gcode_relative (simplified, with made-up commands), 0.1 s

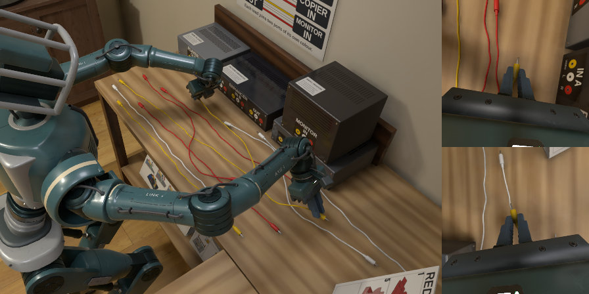R 554 -529 79, 11 -49 -86, -98 -18 -2, 11. L 588 101 49, 3 50 -87, 100 -6 0, 10. Base. Camera -39 -844 993, 42 53 -73, 80 -60 2

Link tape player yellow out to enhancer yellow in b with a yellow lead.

T1 G91 G1 X0.9 Y24.2 Z7.6 A-0.1 B-0.2 C3.7 S0.0
T2 G91 G1 X-2.5 Y3.2 Z11.4 A0.1 B0.2 C-1.7 S0.0
